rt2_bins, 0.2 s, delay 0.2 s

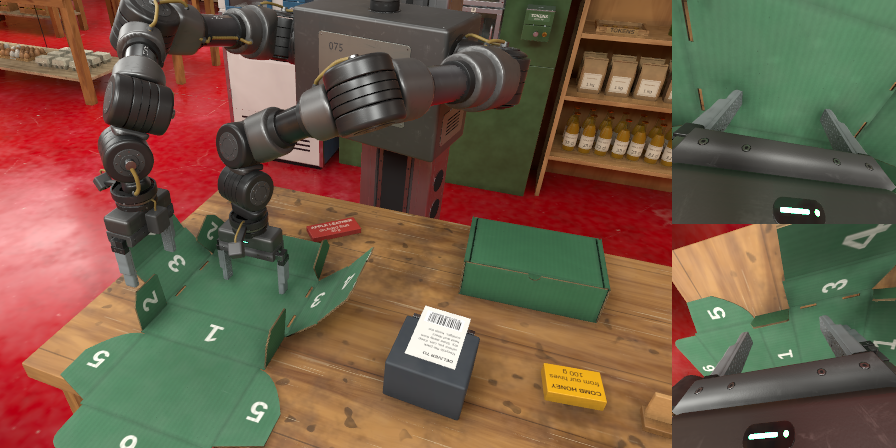R 626 -118 109, 1 0 -100, -97 -23 -1, 95. L 481 -17 15, 1 0 -100, 23 -97 0, 110. Base. Camera 1038 535 665, -69 -45 -56, -55 83 1

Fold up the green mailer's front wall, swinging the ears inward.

0 92 120 134 128 128 128 47 128 128 128 128 128 128 0 128 128 128
